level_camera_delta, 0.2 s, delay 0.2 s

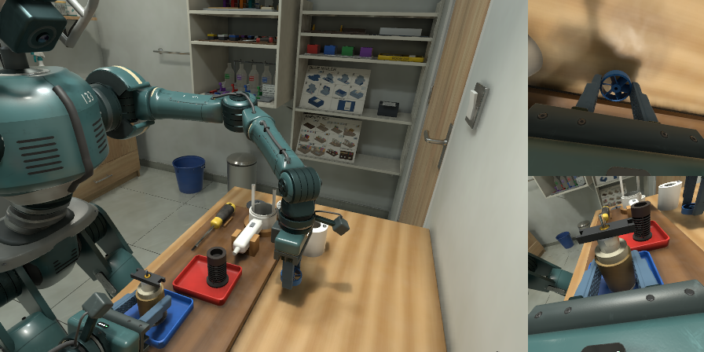R -184 441 408, 35 21 91, 93 0 -36, 45. L 73 463 503, 0 100 -1, -38 -1 -93, 44. Base. Camera 508, 1 43 90, 100 -3 0

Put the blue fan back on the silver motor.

R500501500500500500488 L475403491500500500488 B500500500
